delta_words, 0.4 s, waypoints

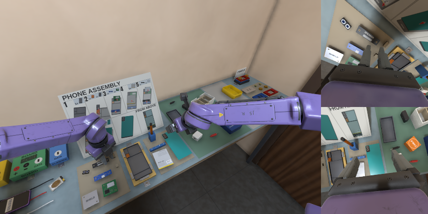R 80 497 441, -19 82 54, 89 -8 44, 94. L -228 601 344, 0 100 0, 60 -1 80, 24. Base. Camera 1449, 0 66 75, 100 0 0

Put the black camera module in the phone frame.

R right 0 L left 75 down 1 near 30 tipnear 1 ccw 38 B500500500
